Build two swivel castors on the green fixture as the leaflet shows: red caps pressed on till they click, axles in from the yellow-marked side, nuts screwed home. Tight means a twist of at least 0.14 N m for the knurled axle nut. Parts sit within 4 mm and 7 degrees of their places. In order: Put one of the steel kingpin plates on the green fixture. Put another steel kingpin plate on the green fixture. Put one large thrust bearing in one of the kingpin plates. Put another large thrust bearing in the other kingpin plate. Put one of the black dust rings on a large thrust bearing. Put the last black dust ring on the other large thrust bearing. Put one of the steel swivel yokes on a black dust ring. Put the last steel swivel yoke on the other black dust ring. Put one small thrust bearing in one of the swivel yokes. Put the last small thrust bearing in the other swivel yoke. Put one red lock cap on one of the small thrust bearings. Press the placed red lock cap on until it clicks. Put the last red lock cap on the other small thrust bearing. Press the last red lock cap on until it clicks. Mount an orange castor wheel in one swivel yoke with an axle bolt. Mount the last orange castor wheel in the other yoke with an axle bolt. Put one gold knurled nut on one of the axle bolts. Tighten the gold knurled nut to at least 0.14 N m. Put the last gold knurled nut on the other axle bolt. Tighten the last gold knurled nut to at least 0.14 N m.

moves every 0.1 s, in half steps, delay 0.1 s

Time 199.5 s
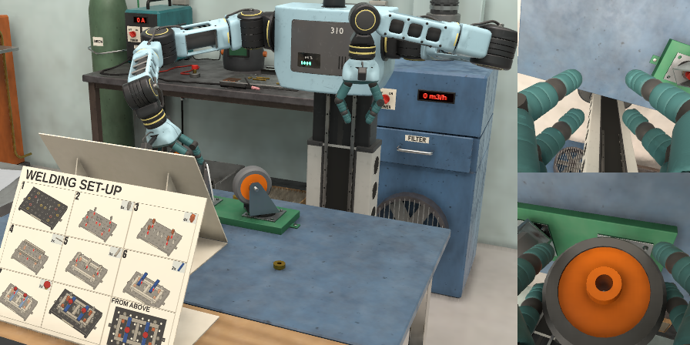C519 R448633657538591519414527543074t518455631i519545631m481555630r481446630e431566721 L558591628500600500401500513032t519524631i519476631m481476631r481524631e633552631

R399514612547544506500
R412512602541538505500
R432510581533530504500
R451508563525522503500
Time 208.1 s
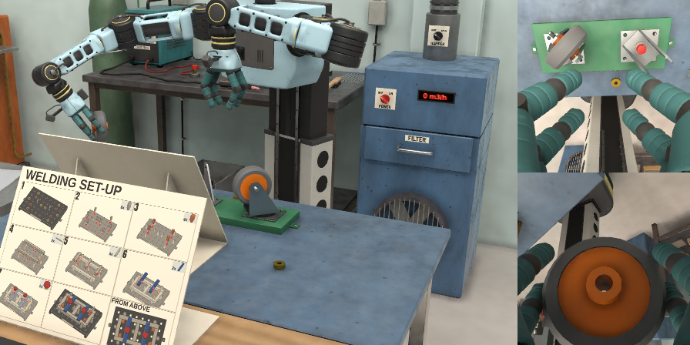C519 R372637759554582520465500594074t518455631i519545631m481555630r481446630e393566801 L479591662500600500411500546032t519524631i519476631m481476631r481524631e550553638

hold
L493508511500504500500
L483518524502510498500
L463534543503520496500
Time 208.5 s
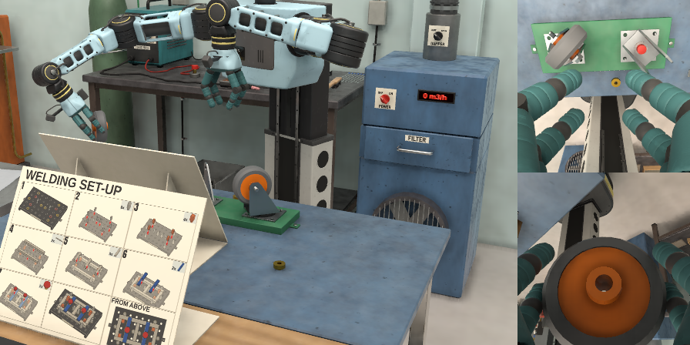C519 R372637759554582520465500594074t518455631i519545631m481555630r481446630e393566800 L478592662500600500412500547032t519524631i519476631m481476631r481524631e550553638

L447548559503530496500
L431562577503538496500
L422572588505542495500
L418578597505546495500
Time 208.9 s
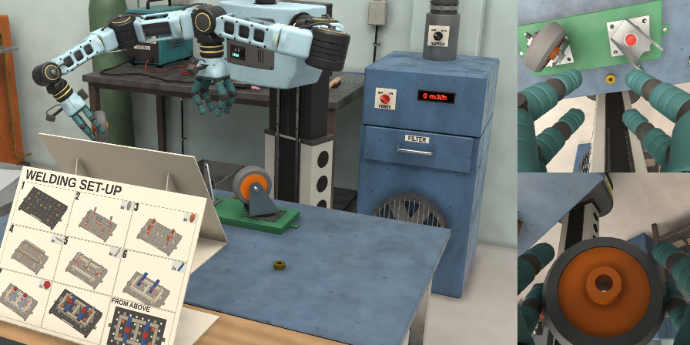C519 R372637759554582520465500594074t518455631i519545631m481555630r481446630e393566800 L470599670503600502419502559032t519524631i519476631m481476631r481524631e537555638

L418580599504548498500
L418580601504548499500
L420580601502548504500
L420580603503548506500
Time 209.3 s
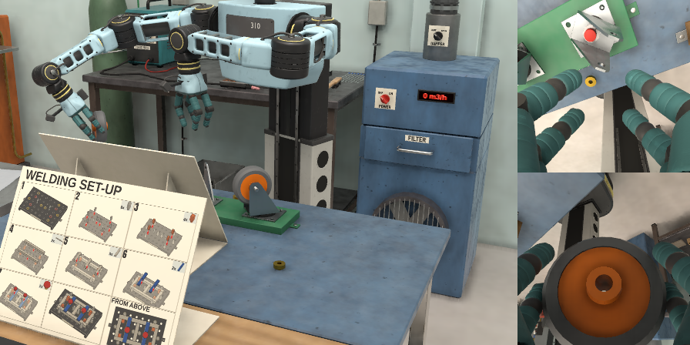C519 R372637759554582520465500594074t518455631i519545631m481555630r481446630e393566801 L456612686508600503438503578032t519524631i519476631m481476631r481524631e516561644

R504498499 L420580603501548508500
L420580603501548508500
L422578601499548510500
L427574596500546512500
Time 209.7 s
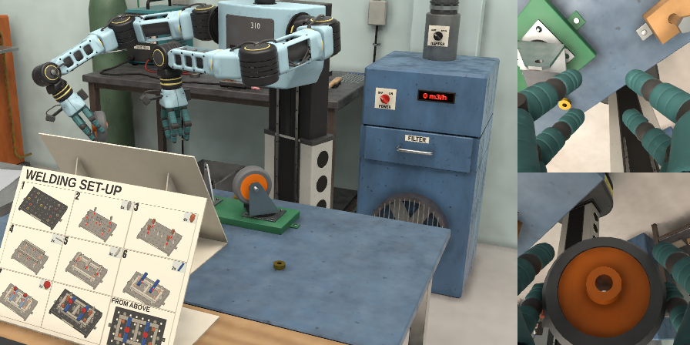C519 R372637759554582520465500594074t518455631i519545631m481555630r481446630e393566801 L442626703507600502461501592032t519524631i519476631m481476631r481524631e499567656

L436566587500540512500
L450552569500532512500
L464536549499524510500
L479520527
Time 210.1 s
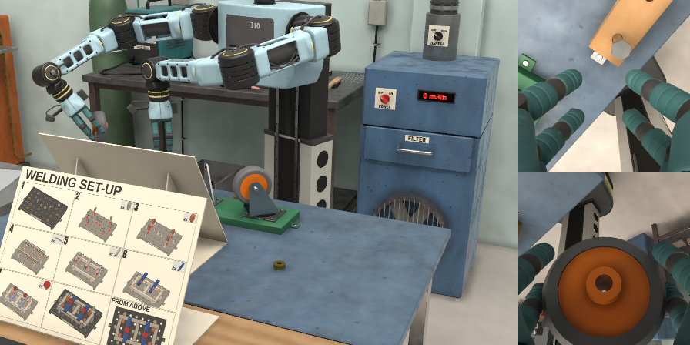C519 R372637760554582520465500594074t518455631i519545631m481555630r481446630e393566801 L430637718503600500484500599032t519524631i519476631m481476631r481524631e488572670

hold
L500502502
L504500501500502502500
hold
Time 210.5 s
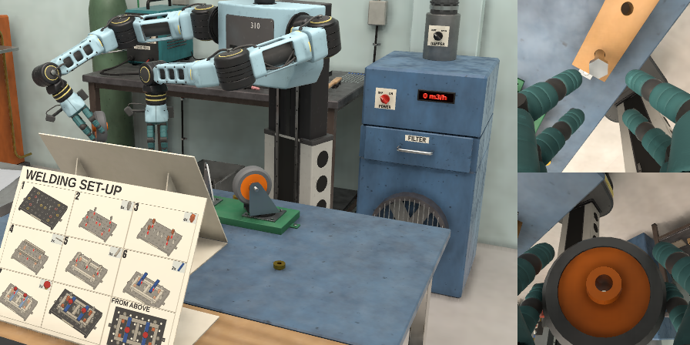C519 R372637759554582520465500594074t518455631i519545631m481555630r481446630e393566800 L427640721500600500490500600032t519524631i519476631m481476631r481524631e486573673

hold
L504508498
L507518495
L509530493
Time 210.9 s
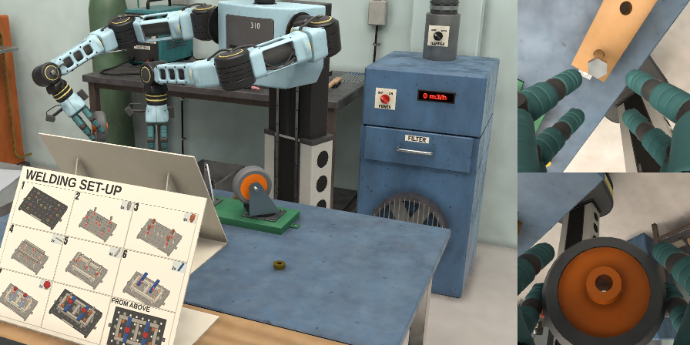C519 R372637759554582520465500594074t518455631i519545631m481555630r481446630e393566800 L427640721500600500491500600032t519524631i519476631m481476631r481524631e486573673

L511538495502500500500
L509538495
L508534497t500494500i500506500m500506500r500494500
L506526497
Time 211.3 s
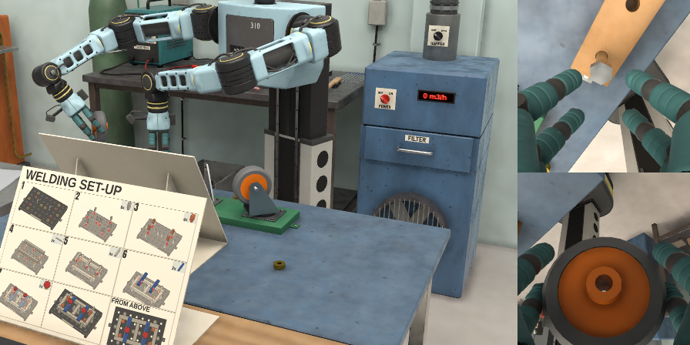C519 R372637759554582520465500594074t518455631i519545631m481555630r481446630e393566800 L428646720500600500491500600032t519524631i519476631m481476631r481524631e487576673

L504518499t500494500m500506500r500494500
L504510499t500494500i500506500m500506500r500494500
Lt500494500i500506500m500506500r500494500
Lt500494500i500506500m500506500r500494500
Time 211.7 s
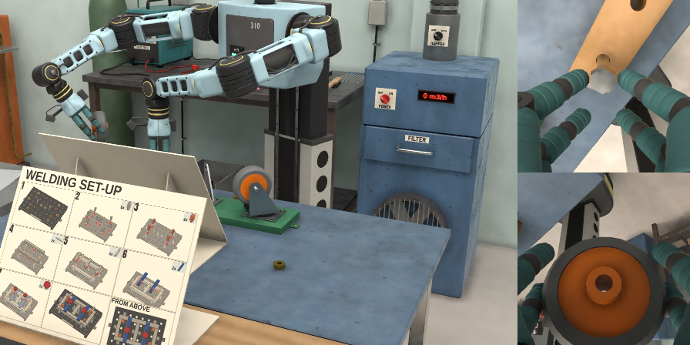C519 R372637759554582520465500594074t518455631i519545631m481555630r481446630e393566800 L429650720500600500491500600020t519517631i519482631m481482631r481518631e487578673

Lt500499500i500501500m500506500r500494500
Lt500500499m500506499r500494499
Lm500506500r500494500
Lm500506500r500494500
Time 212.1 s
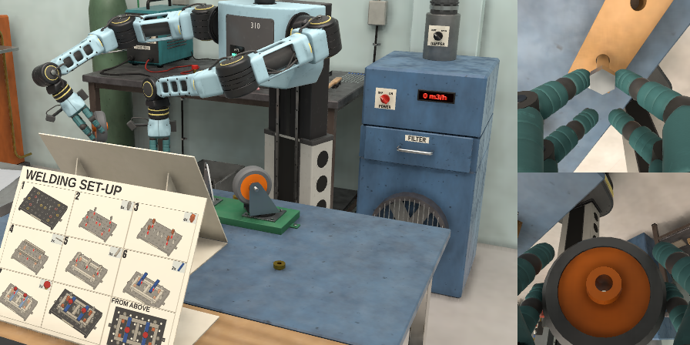C519 R372637759554582520465500594074t518455631i519545631m481555630r481446630e393566800 L429650720500600500491500600016t519515632i519483632m481489631r481511631e487578673

Lm500505500r500495500
Lt500496499i500507498m500504498r500496498
Lt500490496i500516493m500512493r500488493
Lt500484493i500524488m500520487r500480487
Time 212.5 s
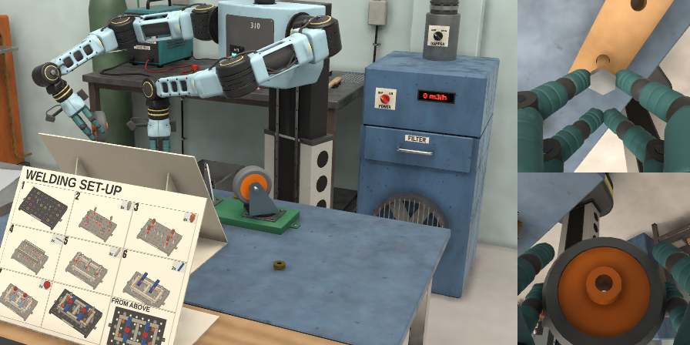C519 R372637759554582520465500594074t518455631i519545631m481555630r481446630e393566800 L429650720500600500491500600016t519515631i519483632m481493632r481507632e487578673

Lt500484493i500525488m500521487r500479487
Lt500484493
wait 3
L506498497
hold
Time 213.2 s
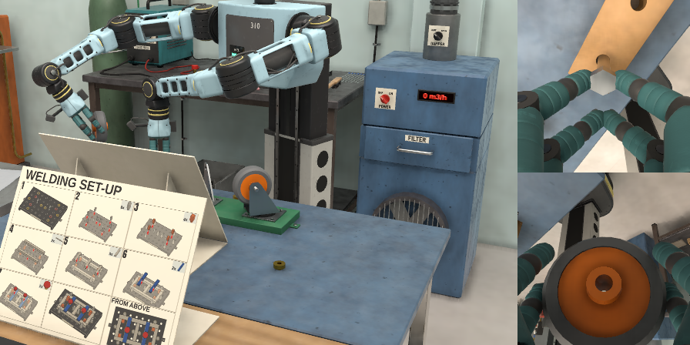C519 R372637759554582520465500594074t518455631i519545631m481555630r481446630e393566800 L429650720500600500491500600012t519514630i519485631m481495630r481505630e487578673

hold
hold
hold
L502492500
L504486499
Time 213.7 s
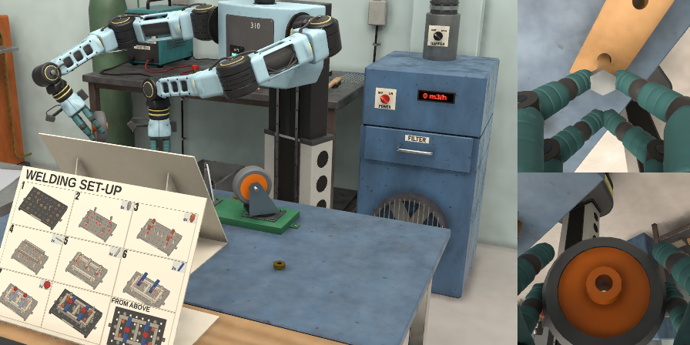C519 R372637759554582520465500594074t518455631i519545631m481555630r481446630e393566800 L429650720500600500491500600012t519514630i519485631m481495630r481505630e488578673

L504474499
L504462499
L504446501
L504434501502496500500
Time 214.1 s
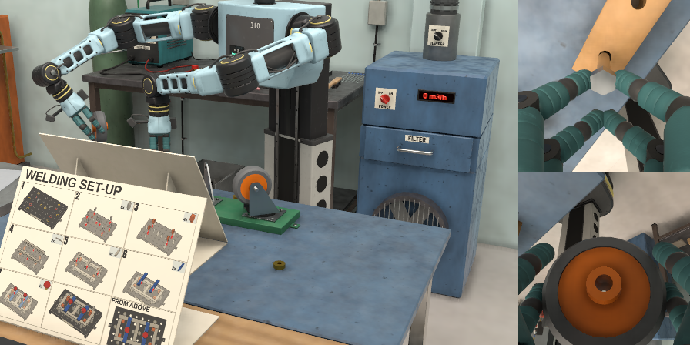C519 R372637759554582520465500594074t518455631i519545631m481555630r481446630e393566800 L429647719500600500491500600012t519514630i519485631m481495630r481505630e488576672

L508434503505488495500
L513440504513476490500
L521454505522462485500
L527464509530448480500
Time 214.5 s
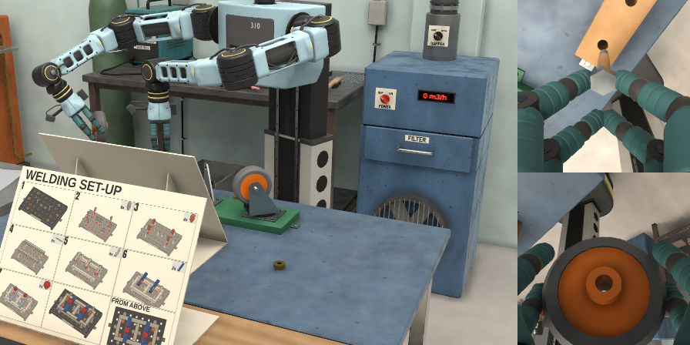C519 R372637759554582520465500594074t518455631i519545631m481555630r481446630e393566800 L430637720502600503485497599012t519514630i519485631m481495630r481505630e488572670

L534472510537440477500
R506496497 L538474513543434476500
R515494488 L540472515549434476500
R529490474502498498500 L542470517556434477500
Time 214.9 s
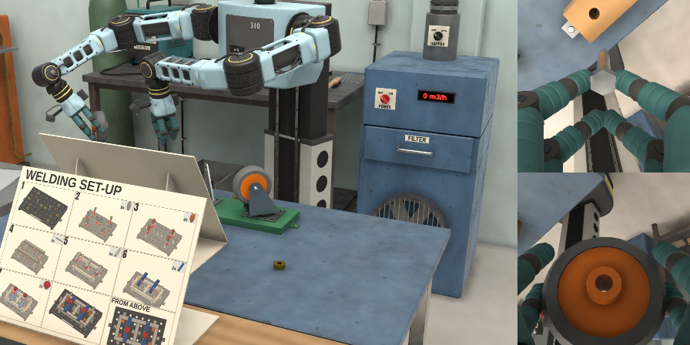C519 R372637759554582520465500594074t518455631i519545631m481555630r481446630e393566800 L434631722509596525454482587012t519514630i519485631m481495630r481505630e493575665

R550486451505498495500 L544470517560438476500
R570482429507498493500 L546472516561440476500
R589478410507498493500 L546472516563444476500
R602476398507496493500 L546476516565446474500
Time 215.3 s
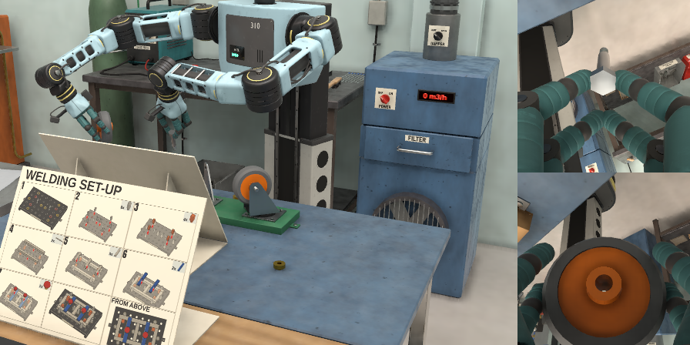C519 R377636754555581522465499593074t518455631i519545631m481555630r481446630e392566798 L440627726506585553427468560012t519514630i519485631m481495630r481505630e505584657

R611474393507496495500 L546480514567448473500
R615474391507496495500 L544484515569450471500
R617472390506498497500e504500421 L544490511571452469500
R617470390504498498500e507496414 L543494509571454469500
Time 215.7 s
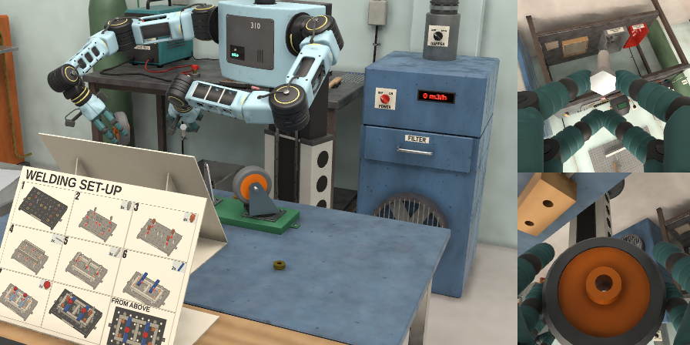C519 R396632735557577527462495592074t518455631i519545631m481554630r481446630e392567789 L448622729494555583407466516012t519514630i519485631m481495630r481505630e522594653

R619470392502498500500 L543500505570456467500
R620470394500500502500 L543504503570456465500
R620468394498502502500 L544508498570456465500
R620468396495502505500 L544510496568456463500
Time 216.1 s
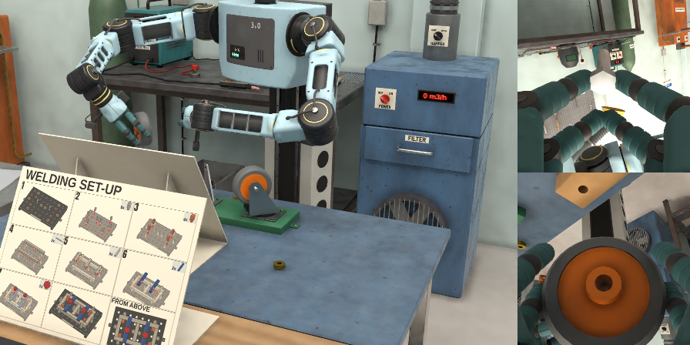C519 R412628720557577530461493592074t518455631i519545631m481554630r481446630e394566775 L453620730480526594403482484012t519514630i519485631m481495630r481505630e540604656

R622468396492504503500 L545514492568456463500
R622468398490504503500 L545516490568456463500
R619470402490506503500 L547520486568454463500
R612474409488506503500 L548524482566452465500
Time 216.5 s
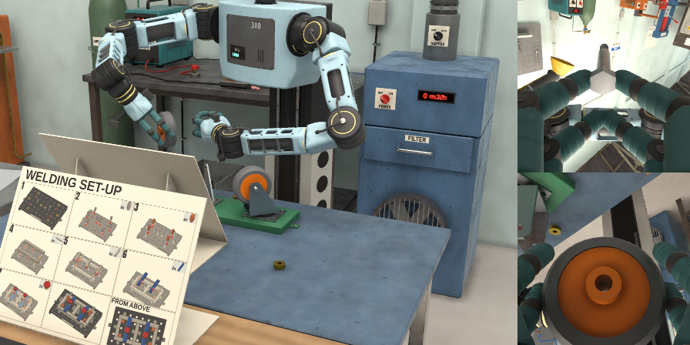C519 R435623700555579527462495592074t518455631i519545631m481554630r481446630e399566760 L461621729455492589412518457012t519514630i519485631m481495630r481505630e559609664

R595488423490506503500e544494430 L550526478566452465500
R575506440490506501500e537498445 L551528473566452467500
R548528462e528510464 L553530469566452467500
R526544479 L552534465567452469500
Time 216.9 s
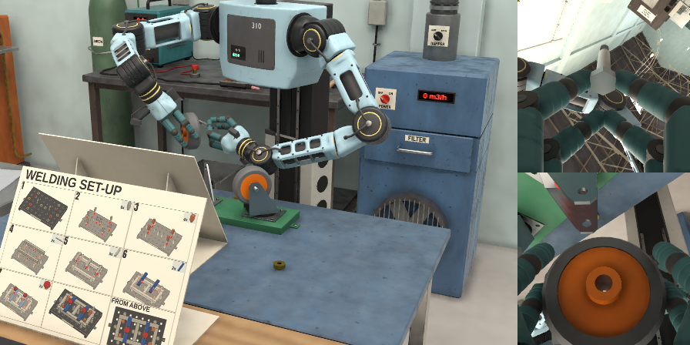C519 R451620686554581522464498593074t518455631i519545631m481554630r481446630e406565748 L468625724430474566432553449012t519514630i519485631m481495630r481505630e576610675

R509556493 L550536461569452473500
R502560500 L547538458572450477500
R500556502 L546540452574452479500
R500550502 L544542448574454481500
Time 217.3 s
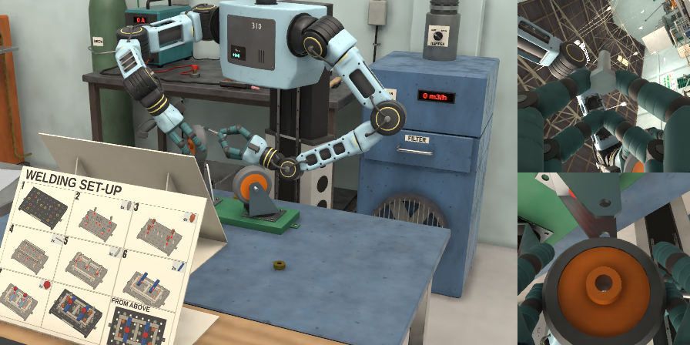C519 R455629683554581520465500594074t518455631i519545631m481554630r481446630e409569746 L476631717411468533456580460012t519514630i519485631m481495630r481505630e588607689

R498540502 L543542444576458482500
R500528502 L541542442579460484500
R498516502 L541542442581464484500
L543540444581468484500
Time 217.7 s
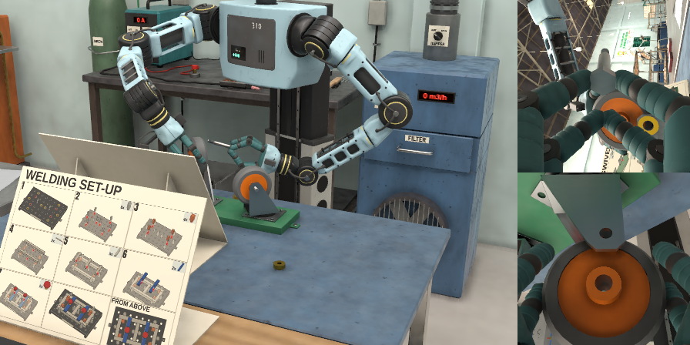C519 R455636683554581520465500594074t518455631i519545631m481554630r481446630e410573745 L483638706404472496472596490012t519514630i519485631m481495630r481505630e594604700

L540534447577474484500
L534530451571478485500
L521524459557484489500
L506518467543488492500
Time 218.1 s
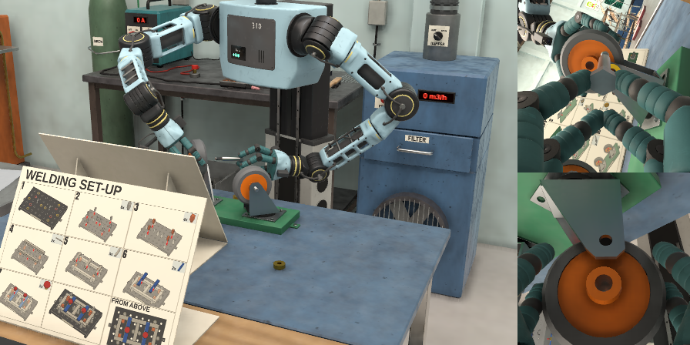C519 R455638683554582520465500594074t518455631i519545631m481554630r481446630e410573745 L490644696405489472480593530012t519514630i519485631m481495630r481505630e599599703

L493508479526492495500
L486502488514496498500
L487498496
hold
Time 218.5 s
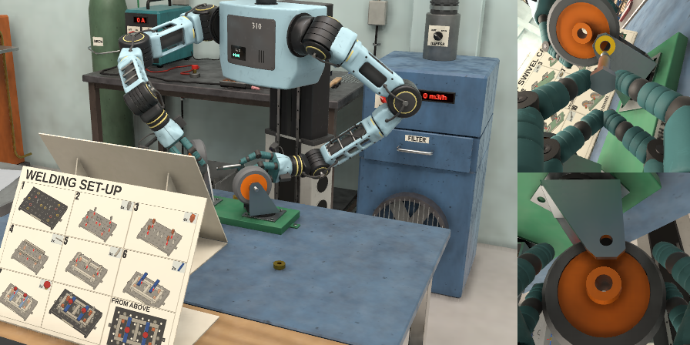C519 R455638683554582520466500594074t518455631i519545631m481554630r481446630e410573745 L490647691406498466482587546012t519514630i519485631m481495630r481505630e600598704

hold
L500500502
hold
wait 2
R501502504501500496500
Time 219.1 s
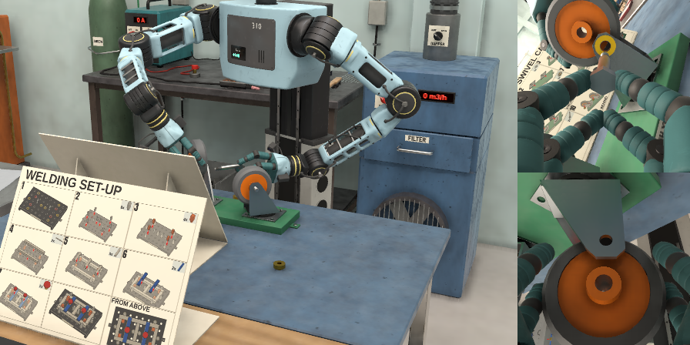C519 R455638683554582520466500594074t518455631i519545631m481554630r481446630e410573745 L489647691406498466482586547012t519514630i519485631m481495630r481505630e599598704

R501504504503500492500
R501508504504500487500
R501510504504500487500
R499510504
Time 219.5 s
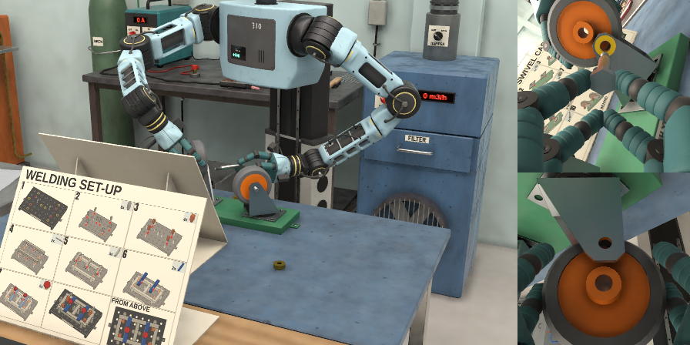C519 R455638683557579521465500594074t518455631i519545631m481554630r481446630e411575745 L490647691406498466482586547012t519514630i519485631m481495630r481505630e599598704

R499510504
R496504501
R496502501500500502500
R496502501497500506500
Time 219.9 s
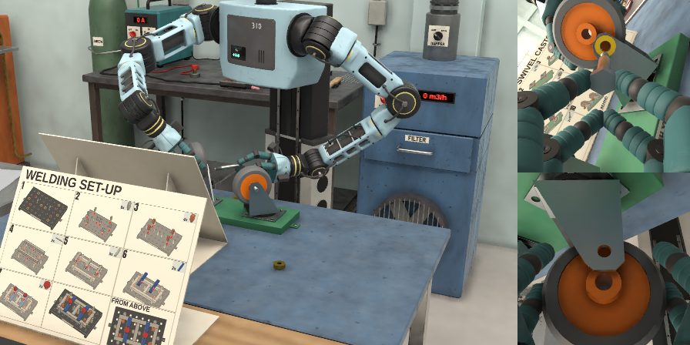C519 R454640683560577522465500594074t518455631i519545631m481554630r481446630e412577744 L490647691406498466482586547012t519514630i519485631m481495630r481505630e599598704

R498504502495500511500
R498506502496500513500
R501508504496500513500
R500510502
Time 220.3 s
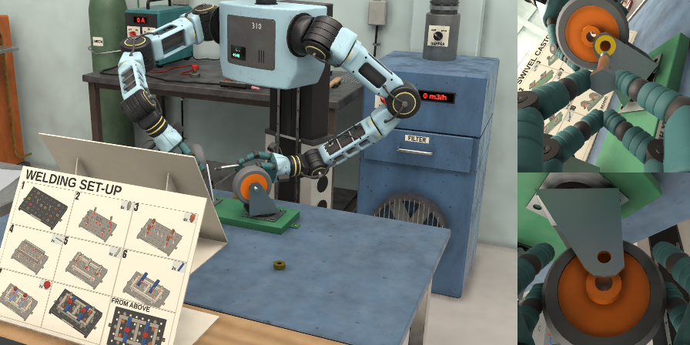C519 R454641683556580521465500594074t518455631i519545631m481554630r481446630e412576745 L489647691406498466482586547012t519514630i519485631m481495630r481505630e599598704

R501510504
R500512502
R501512504
R501512504
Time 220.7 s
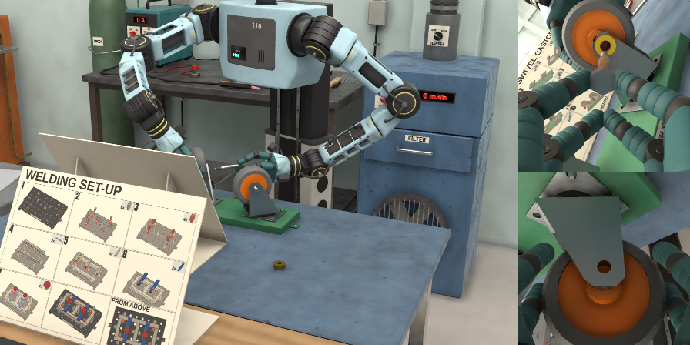C519 R454644683554582520465500594074t518455631i519545631m481554630r481446630e412576745 L489647691406498466482586547012t519514630i519485631m481495630r481505630e599598704

R501510504
R500508502
R500506502
hold
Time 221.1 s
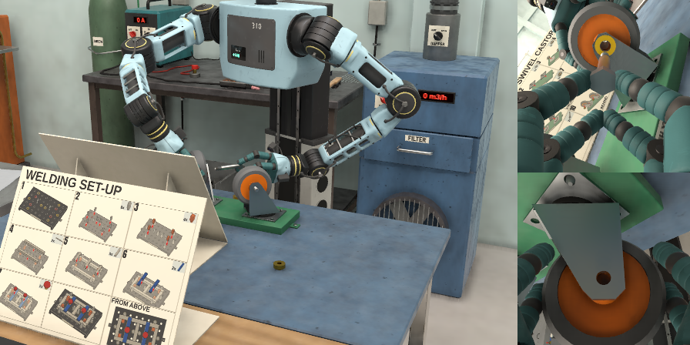C519 R454646683554582520465500594074t518455631i519545631m481554630r481446630e412577744 L490647691406498466482586547012t519514630i519485631m481495630r481505630e599598704

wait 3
L498498502
L496498501
L492498501498502500500
L488498500
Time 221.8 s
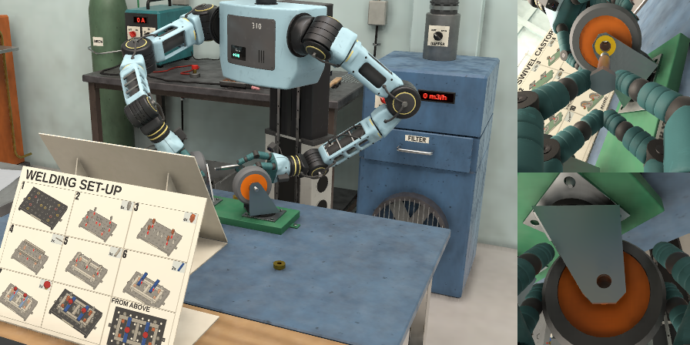C519 R454646683553582520465500594074t518455631i519545631m481554630r481446630e413577744 L489647691406498466482586547012t519514630i519485631m481495630r481505630e599599704

L486498500498504502500
L486498500
L486498500
L488498500500502502500
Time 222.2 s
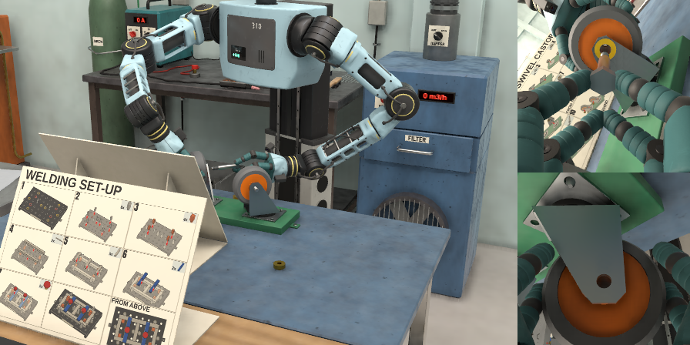C519 R454646683553582520465500594074t518455631i519545631m481554630r481446630e413577744 L487647690405497468482587547012t519514630i519485631m481495630r481505630e598600703

L486498498
L486498498
L486500498
L488500498
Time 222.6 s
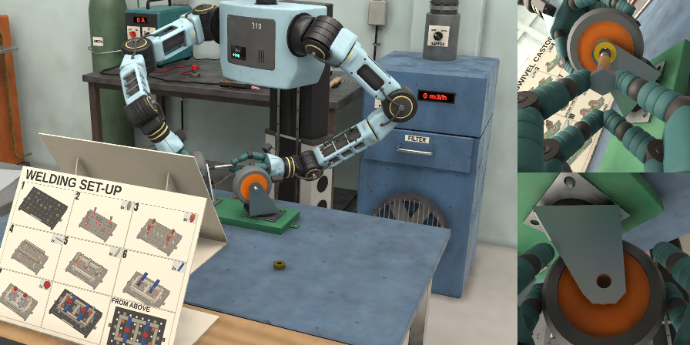C519 R454646683553582520465500594074t518455631i519545631m481554630r481446630e413577744 L485647690405497468481586547012t519514630i519485631m481495630r481505630e597601703

L488500498
L488498498
L488498498
L488498498
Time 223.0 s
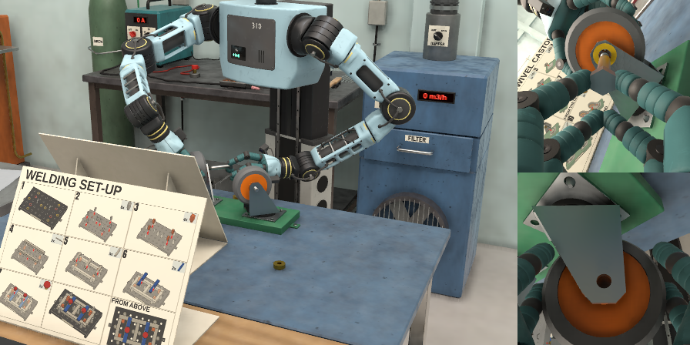C519 R454646683553582520465500594074t518455631i519545631m481554630r481446630e413577744 L482647689405497468481586547012t519514630i519485631m481495630r481505630e596603703

L486498498
L486500498
L486500498
L488500498
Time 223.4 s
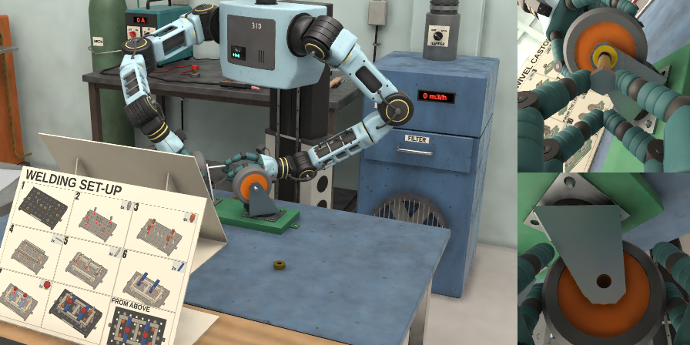C519 R454646683553582520465500594074t518455631i519545631m481554630r481446630e413577744 L480647688405497468481586547012t519514630i519485631m481495630r481505630e594604703

L488498498
L488498498
L488498498
L486498498
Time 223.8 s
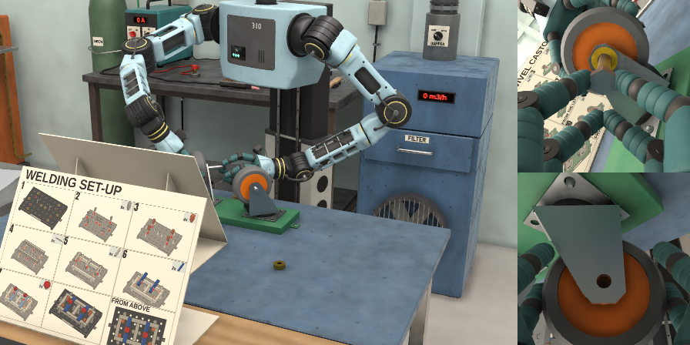C519 R454646683553582520465500594074t518455631i519545631m481554630r481446630e413577744 L478647687405497468481586547012t519513630i519485631m481495630r481505630e593606703

L486498498
L488498498
L488500498
L488500498
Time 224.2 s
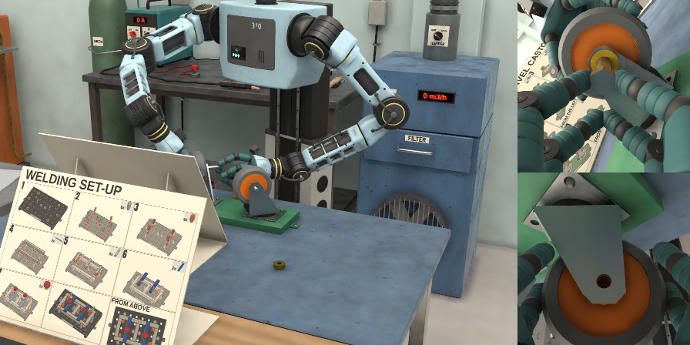C519 R454646683553582520465500594074t518455631i519545631m481554630r481446630e413577744 L475647686405497468481586547012t519513630i519485631m481495630r481505630e592607704

L486500498
L486498498
L488498498
L488498498
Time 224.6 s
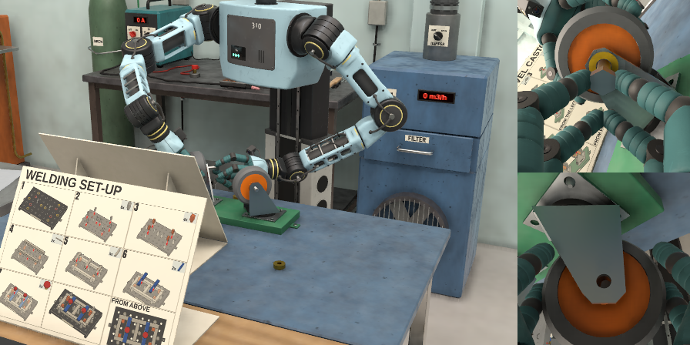C519 R454646683553582520465500594074t518455631i519545631m481554630r481446630e413577744 L473647686405497468481586547012t519513630i519485631m481495630r481505630e590608704

L488498498
L488500498
L490500497
L490500497
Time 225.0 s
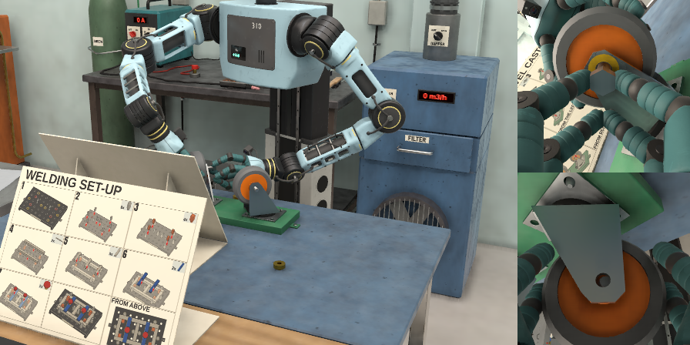C519 R454646683553582520465500594074t518455631i519545631m481554630r481446630e413577744 L471647685405497468481586547012t519513630i519485631m481495630r481505630e589609704

R500500502 L502500502
hold
hold
hold
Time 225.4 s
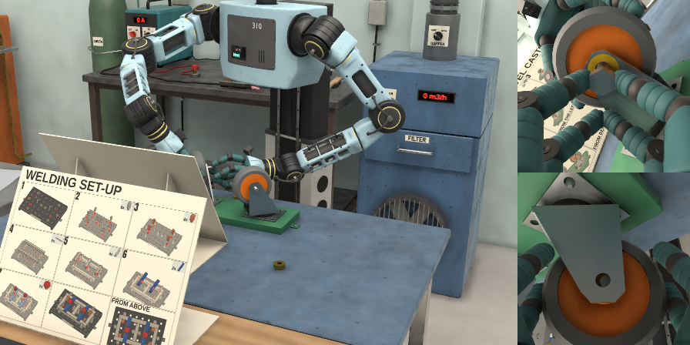C519 R454646683554582520465500594074t518455631i519545631m481554630r481446630e413577744 L471647685405496469481586547012t519513630i519485631m481495630r481505630e589609704

hold
R500498502
hold
L502498502
L504498503
L509498505
L511498505
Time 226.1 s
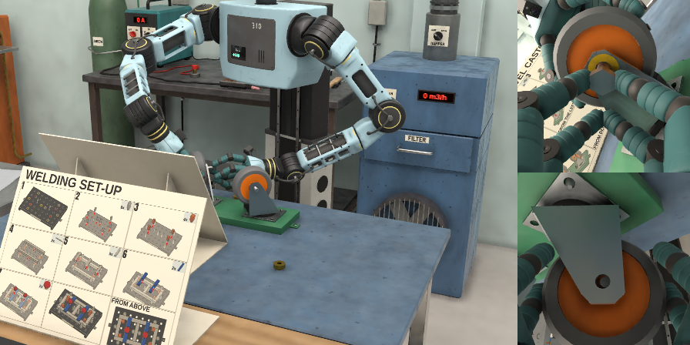C519 R454646683554582520465500594074t518455631i519545631m481554630r481446630e413577744 L472647685405497468481586547012t519513630i519485631m481495630r481505630e589609704

L511500507
hold
hold
hold
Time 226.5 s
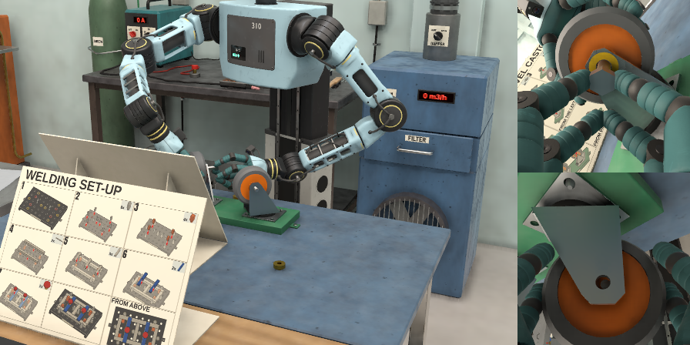C519 R454646683553582520465500594074t518455631i519545631m481554630r481446630e413577744 L473647686405497468481586547012t519513630i519485631m481495630r481505630e590608704

L500498502
hold
hold
hold
